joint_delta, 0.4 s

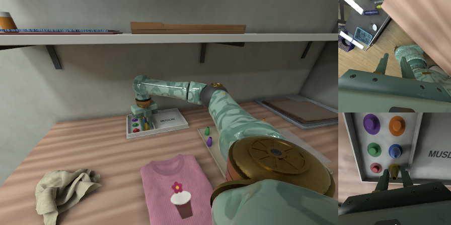R joints 98 69 -82 83 123 -110 77, 542 -481 26, 0 0 -100, -46 -89 0, 31. L joints 101 50 -64 131 157 -140 116, 402 199 134, 0 0 -100, -34 -94 0, 34. Torso joints 190. Base. Head -60 31. Camera 181 -78 425, 43 -74 -52, -87 -50 0

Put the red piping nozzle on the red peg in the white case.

R522501502501523466518505 L500501500501500500500500 B500500500
